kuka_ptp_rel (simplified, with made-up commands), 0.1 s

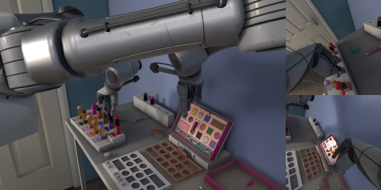R joints 86 86 -94 122 -110 40 -137, 524 -260 250, -1 0 -100, 92 39 -1, 14, tips 15 30 134, 16 72 136, 7 47 80, -11 43 71. L joints 86 31 -101 96 -100 97 -11, 507 122 117, 0 0 -100, -8 -100 0, 10, tips 16 -36 134, 25 -62 135, 7 -63 136, -11 -44 66. Torso joints 792. Camera -79 -683 614, 64 66 -39, 71 -71 -3

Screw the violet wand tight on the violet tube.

R: PTP_REL {A1 0.56, A2 0.37, A3 0.11, A4 0.01, A5 1.08, A6 0.28, A7 -0.77}
R: GRIP(13.4)
L: PTP_REL {A1 2.72, A2 1.00, A3 -2.36, A4 4.79, A5 -4.71, A6 -3.59, A7 -6.07}
L: GRIP(0.0)
L: SET_ring({ring_x 0.0, ring_y -1.0, ring_z -1.2})
SET_torso({t1 -5.7})
